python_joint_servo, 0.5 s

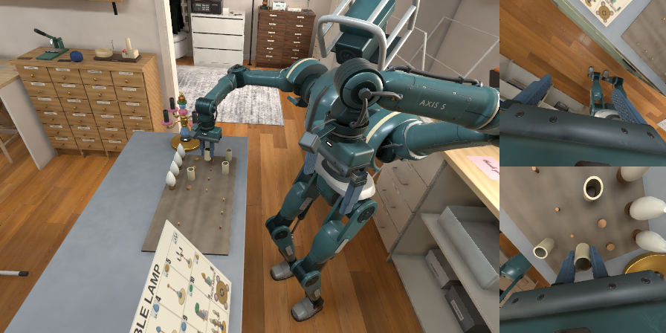R joints 71 58 -79 107 -101 88 -4, 437 -267 82, 0 0 -100, 80 -60 0, 26. L joints -8 129 29 100 131 -97 26, 370 348 402, 0 0 -100, 0 -100 0, 110. Torso joints 444. Base. Camera 688 653 763, -34 -71 -62, -92 40 5
right.servo_j([1.239, 1.005, -1.377, 1.870, -1.765, 1.532, -0.072])
right.gripper.move(0.026)
left.servo_j([-0.146, 2.255, 0.499, 1.743, 2.294, -1.700, 0.451])
left.gripper.move(0.110)
torso.move(0.444)
base.move(0.000, 0.000, 0.000)

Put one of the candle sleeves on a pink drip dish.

right.servo_j([1.422, 0.975, -1.316, 1.610, -1.646, 1.701, -0.101])
right.gripper.move(0.000)
left.servo_j([-0.145, 2.254, 0.499, 1.743, 2.295, -1.701, 0.451])
